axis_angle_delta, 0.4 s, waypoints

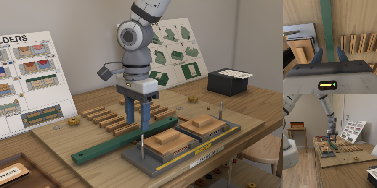R 524 130 883, 0 0 -100, 98 -21 0, 48. Base. Camera 101 644 1191, 59 -74 -33, -79 -62 -2

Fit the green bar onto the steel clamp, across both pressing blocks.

position: 0.5 2.1 -2.4; rotation: 0.34 0.15 0.93 0.2
